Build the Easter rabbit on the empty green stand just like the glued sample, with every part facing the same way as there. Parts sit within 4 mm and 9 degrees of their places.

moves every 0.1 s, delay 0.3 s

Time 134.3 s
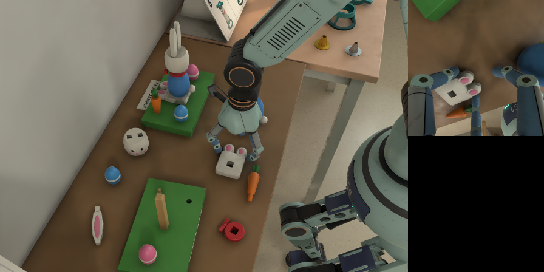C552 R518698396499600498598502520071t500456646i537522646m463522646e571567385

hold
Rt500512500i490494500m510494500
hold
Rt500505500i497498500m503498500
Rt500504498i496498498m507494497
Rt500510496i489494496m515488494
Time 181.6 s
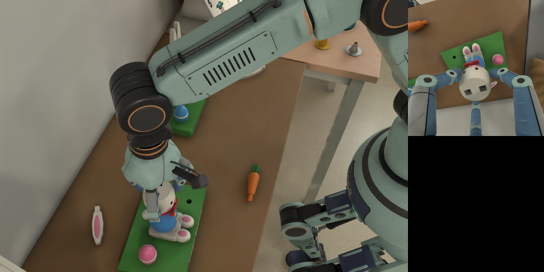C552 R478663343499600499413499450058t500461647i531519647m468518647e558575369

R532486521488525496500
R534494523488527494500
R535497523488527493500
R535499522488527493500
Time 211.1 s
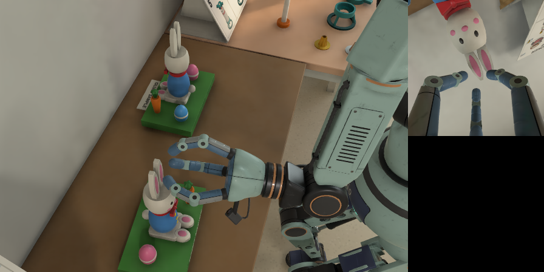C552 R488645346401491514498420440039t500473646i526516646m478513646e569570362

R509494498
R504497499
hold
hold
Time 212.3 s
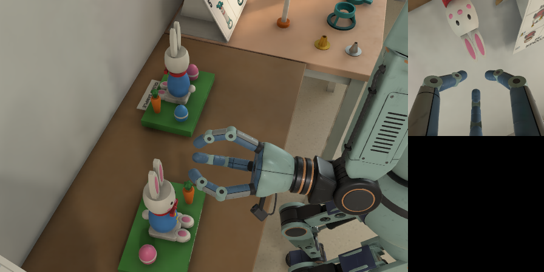C552 R497639345401491515498420440039t500472646i524514646m476514646e578565365

hold
hold
hold
hold
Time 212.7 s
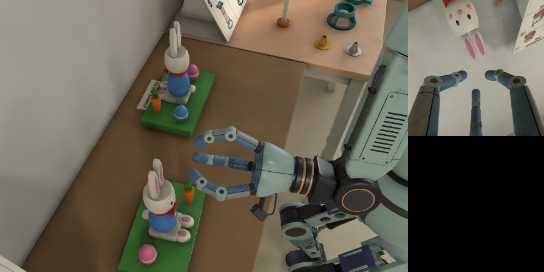C552 R497639345401491515498420440039t500472646i524514646m476514646e578565365

done
